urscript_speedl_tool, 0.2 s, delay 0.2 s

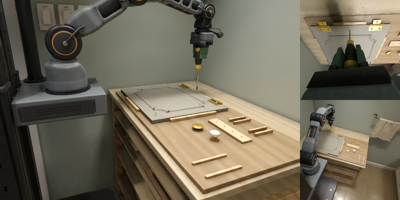R 237 141 1032, -1 100 -1, 53 0 -85, 32. Base. Camera 362, 0 33 94, 100 -1 0

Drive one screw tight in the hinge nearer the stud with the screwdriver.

speedl(in_tool([-0.074, 0.105, 0.003, -0.01, -0.01, -2.09]), a=5)
rq_move(252)
set_base([0.000, 0.000, 0.00])
